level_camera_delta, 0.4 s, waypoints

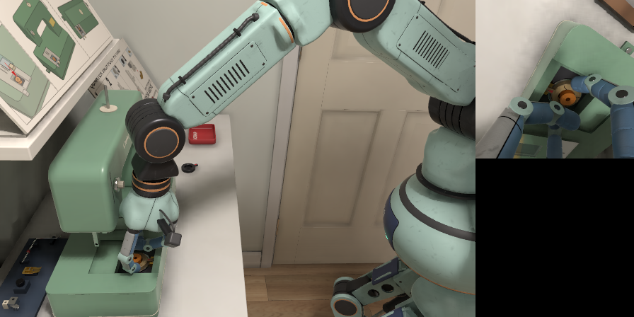R -139 502 486, -12 99 -1, -99 -12 -5, 37, tips 0 20 116, 26 15 146, -26 15 146. Base. Camera 576, 2 52 86, 100 -5 0

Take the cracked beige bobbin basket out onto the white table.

R499504500500501500499t500500504i500500500m500500500 B500500500
